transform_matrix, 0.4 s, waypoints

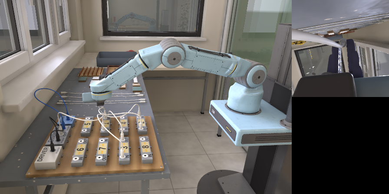R 763 -106 58, 16 -81 -56, 98 20 0, 10. Camera 641 968 500, -10 -92 -37, -99 10 2
matrix: -0.111 0.980 0.164 0.763 0.551 0.198 -0.811 -0.106 -0.827 0.000 -0.562 0.058; gripper: 0.010

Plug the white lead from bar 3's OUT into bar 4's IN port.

matrix: -0.139 0.986 0.095 0.735 0.822 0.169 -0.544 -0.052 -0.552 0.002 -0.834 0.143; gripper: 0.000
